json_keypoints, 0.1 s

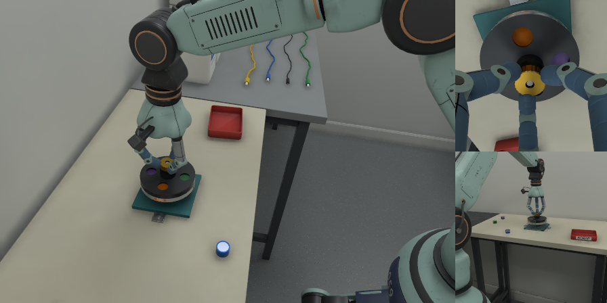R 554 -58 91, 1 0 -100, 76 -65 1, 23, tips 0 -19 145, 13 11 145, -20 7 146. Camera 392 411 547, 7 -76 -65, -98 -16 8
{"arm": {"points": [552.7, -58.4, 211.1, 537.7, -44.6, 91.0, 569.9, -72.4, 91.3], "thumb": [0.0, -19.1, 145.5], "index": [13.2, 11.0, 144.9], "middle": [-20.4, 6.9, 146.3]}}

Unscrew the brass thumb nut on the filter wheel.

{"arm": {"points": [552.0, -59.6, 211.6, 540.5, -54.1, 91.5, 565.5, -64.6, 91.7], "thumb": [0.0, 0.9, 135.0], "index": [-6.8, -5.5, 129.9], "middle": [10.7, -3.6, 127.8]}}
